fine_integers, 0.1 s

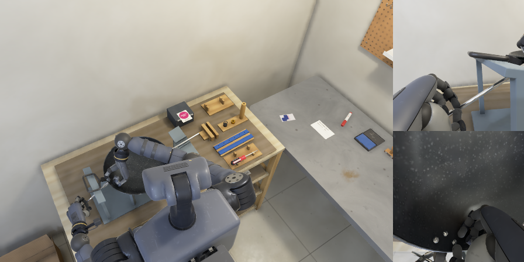R 511 123 182, -8 87 -49, -43 -47 -77, 5, tips 17 33 107, 18 62 108, 6 43 74, -10 40 66, -22 39 60. L 514 244 107, 56 -48 -67, -82 -27 -50, 0, tips 17 -41 105, 19 -56 107, 7 -45 63, -10 -43 56, -22 -41 51. Base. Camera -297 181 1478, 52 -33 -78, -51 -86 2
51119,12302,18168,-20596,4205,3570,491,1723,3257,10679,1785,6167,10801,647,4329,7419,-957,4043,6556,-2155,3921,5968,51414,24448,10725,-21404,18923,-12617,0,1707,-4132,10483,1871,-5577,10706,688,-4487,6288,-1036,-4300,5624,-2191,-4142,5131,0,0,0

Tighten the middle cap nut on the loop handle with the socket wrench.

51117,12305,18161,-20595,4206,3566,465,1718,3267,10679,1726,6196,10798,568,4394,7402,-957,4042,6566,-2120,3937,5959,51616,24350,10858,-20303,17353,-13532,51,2132,-6261,9091,2742,-2581,7473,689,-4491,6282,-1069,-4240,5570,-2117,-4051,5208,-4,4,1
